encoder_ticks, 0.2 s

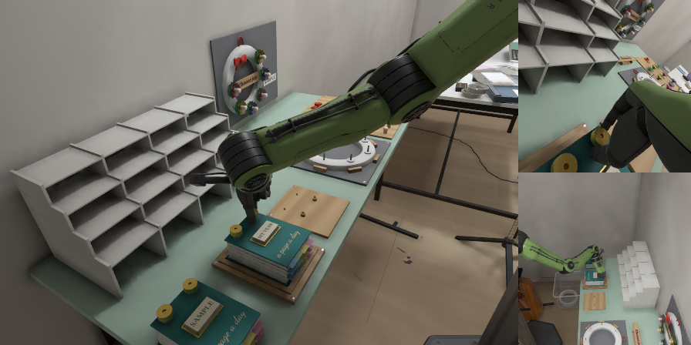R joints 19 36 59 -104 117, 370 -553 80, -6 -1 -100, -74 -67 5, 14, tips 15 26 124, 15 66 126, 6 45 63, -10 43 55. Torso joints 846. Base. Camera 719 -131 518, -56 -64 -53, -73 68 -5
2264,2456,2714,866,3378,14,15,26,124,15,66,126,6,45,63,-10,43,55,846,0,0,2048

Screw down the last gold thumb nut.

2132,2484,2889,963,3185,18,15,25,124,15,70,125,6,43,67,-10,41,61,846,0,0,2048
